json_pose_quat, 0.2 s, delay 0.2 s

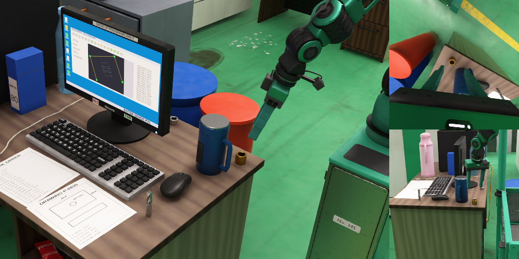R 517 373 130, 27 11 -96, -37 93 0, 64. Camera -54 1490 864, 49 -70 -52, -79 -61 8
{"arm": {"position": [0.517, 0.373, 0.130], "rotation": [0.146, -0.187, 0.971, 0.029], "gripper": 0.064}}

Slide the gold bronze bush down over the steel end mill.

{"arm": {"position": [0.532, 0.369, 0.072], "rotation": [0.171, -0.214, 0.961, 0.037]}}
